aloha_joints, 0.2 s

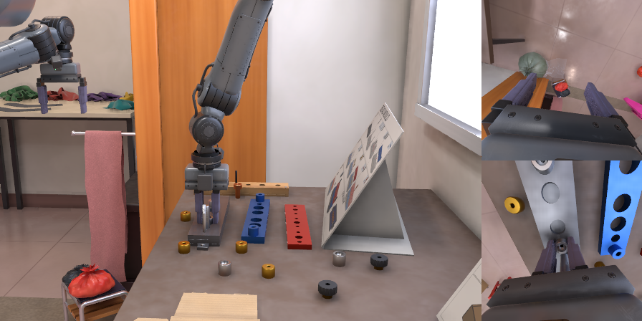R joints 25 86 -93 110 -24 -22 -74, 158 -466 40, 0 0 -100, -11 -99 0, 25. L joints 26 -13 -42 86 21 -115 25, 457 -76 249, 0 0 -100, 0 100 0, 94. Torso joints 560. Base. Camera -973 -480 466, 97 -5 -25, -5 -100 0
[0.455, -0.226, -0.741, 1.500, 0.358, -2.009, 0.430, 1.00, 0.438, 1.501, -1.622, 1.924, -0.423, -0.392, -1.287, 0.27, 0.560, 0.000, 0.000, 0.000]

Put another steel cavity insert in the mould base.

[0.455, -0.226, -0.741, 1.500, 0.358, -2.009, 0.430, 1.00, 0.438, 1.501, -1.622, 1.925, -0.423, -0.392, -1.287, 0.38, 0.560, 0.000, 0.000, 0.000]
